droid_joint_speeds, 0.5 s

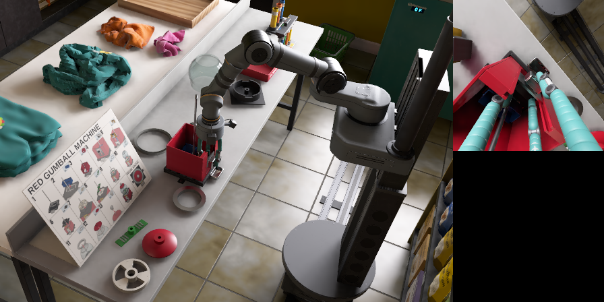R joints 2 -25 59 95 -7 31 -65, 578 149 62, -1 0 -100, -98 18 1, 52. Torso joints 817. Base. Camera 270 1457 1362, 13 -72 -68, -96 -25 8

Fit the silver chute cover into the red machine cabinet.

[0.00, 0.00, 0.06, -0.03, 0.01, -0.04, 0.01, 0.68, 0.000, 0.000, 0.000, 0.000]
